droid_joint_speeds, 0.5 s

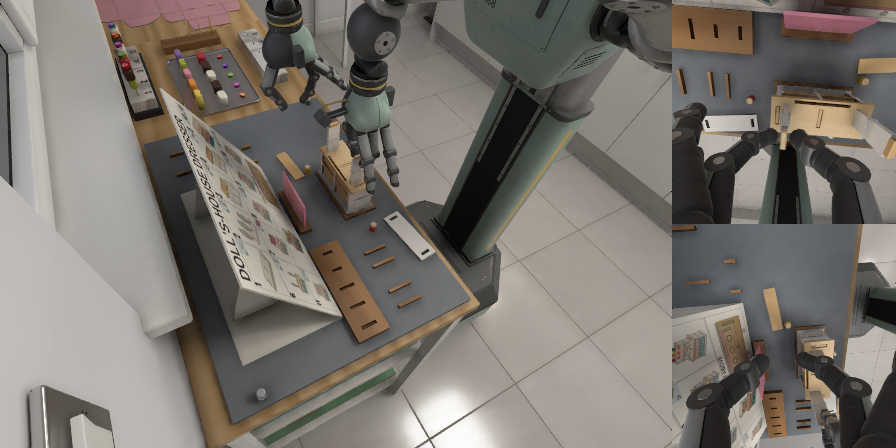R joints 120 22 -117 98 -71 28 -16, 527 -112 1010, -5 0 -100, -100 -1 5, 26, tips 0 -24 145, 23 102 129, 0 20 146, -23 103 129. L joints 118 15 -115 111 -67 19 -86, 462 48 970, 1 4 -100, 1 -100 -4, 11, tips 0 15 145, 23 -81 144, 0 -14 147, -23 -89 140. Torso joints 718. Base. Camera 761 483 1471, -30 -50 -81, -89 46 5

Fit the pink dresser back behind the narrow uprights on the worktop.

[-0.29, -0.69, -0.08, -0.91, 0.01, 0.22, -0.15, 0.90, 0.000, 0.004, -0.003, 0.000, -0.004, 0.004, 0.000, -0.013, -0.005, 0.000, -0.004, 0.003, 0.12, 0.12, 0.09, 0.05, -0.10, 0.12, 0.14, 0.88, 0.000, -0.002, 0.000, 0.000, -0.020, -0.017, 0.000, 0.002, 0.000, 0.000, -0.016, -0.014, 0.000, 0.000, 0.000, 0.000]
